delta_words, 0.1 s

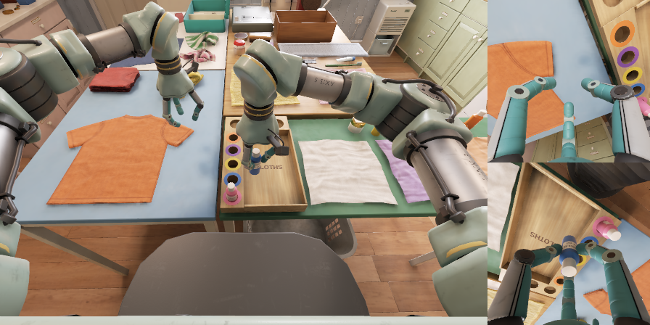R 31 422 345, 1 100 0, -100 1 -1, 25, tips 0 -20 146, 19 11 146, -17 10 146. L -181 414 501, 0 100 0, 100 0 1, 46, tips 0 31 147, 27 -15 147, -27 -15 147. Base. Head 0 52. Camera 553, 0 79 62, 100 0 0

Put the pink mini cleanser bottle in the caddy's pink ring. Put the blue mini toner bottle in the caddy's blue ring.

R left 48 down 3 near 3 tipaway 0 close 15t501510496i489492494m510494496 L left 2 away 3 tipaway 0 open 1t500500500i500500500m500500500 B500500500
